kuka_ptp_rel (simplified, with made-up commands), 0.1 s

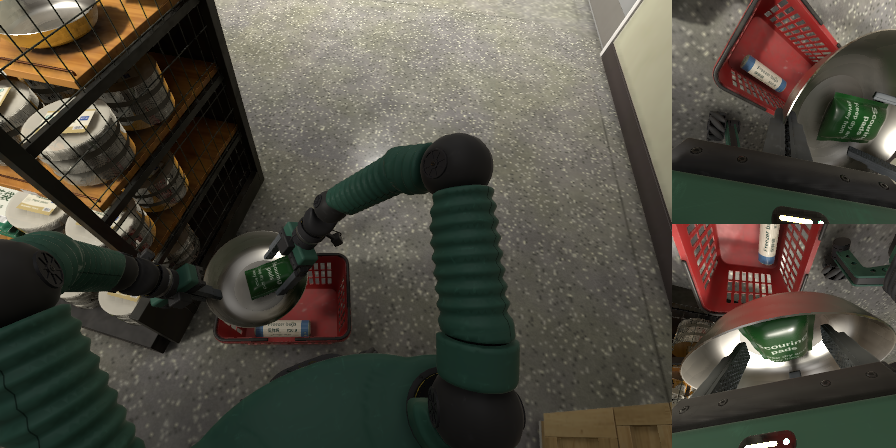R joints 22 58 35 104 17 27 -109, 479 3 481, -3 60 -80, -100 -5 0, 97. L joints 8 46 -3 109 46 38 -46, 473 161 474, 2 -41 -91, 6 -91 41, 3. Torso joints 289. Base. Head -20 57. Camera 99 -24 1263, 50 -19 -84, -34 -94 0

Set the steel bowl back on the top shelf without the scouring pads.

R: PTP_REL {A1 -0.51, A2 0.82, A3 -0.06, A4 -0.29, A5 -0.10, A6 -0.68, A7 0.04}
L: GRIP(0.0)
